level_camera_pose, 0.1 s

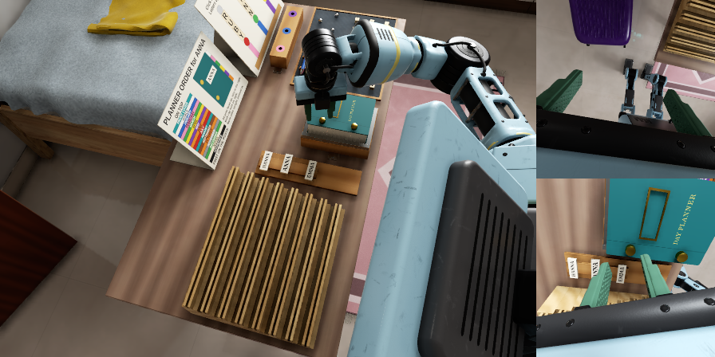R 46 892 608, 0 100 -1, 100 0 8, 40. L -34 648 -66, 0 100 0, 28 0 96, 110. Base. Camera 1036, -8 89 44, 100 9 0
R512723402500600499600500508040 L491662233500600500528500596110 B500500500

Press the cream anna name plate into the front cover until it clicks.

R508723399500600499586501551040
